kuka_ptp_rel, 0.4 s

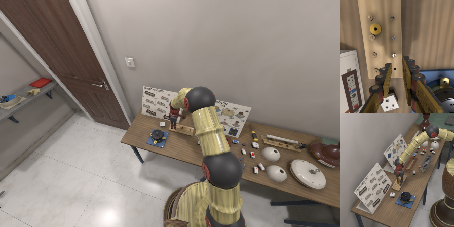R joints -18 38 19 85 1 38 -60, 636 203 87, -1 0 -100, -98 21 1, 21. Torso joints 271. Base. Camera 56 199 958, 64 4 -77, 7 -100 0

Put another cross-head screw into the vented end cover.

PTP_REL {A1 0.61, A2 1.43, A3 0.77, A4 -0.55, A5 -0.05, A6 -1.69, A7 -0.57}
